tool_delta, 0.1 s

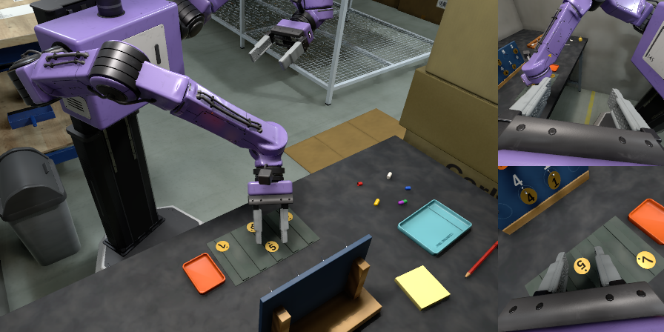R 54 662 541, 4 73 -68, -100 0 -5, 45. L 53 415 904, -63 37 -68, -68 14 71, 94. Camera 1554, 1 65 76, 100 -1 0

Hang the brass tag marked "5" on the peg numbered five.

R496501504500500500503 L500500500
